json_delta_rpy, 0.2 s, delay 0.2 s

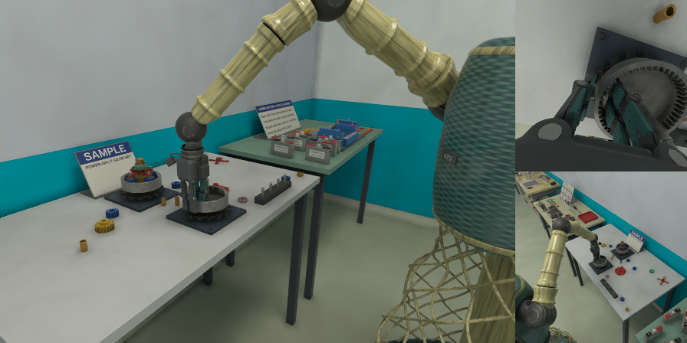R 859 -133 67, 0 -3 -100, -56 -83 3, 27. Base. Camera 715 767 483, -4 -94 -33, -100 3 3

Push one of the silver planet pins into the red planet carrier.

{"arm": {"position": {"x": -0.1, "y": 0.3, "z": 30.1}}}
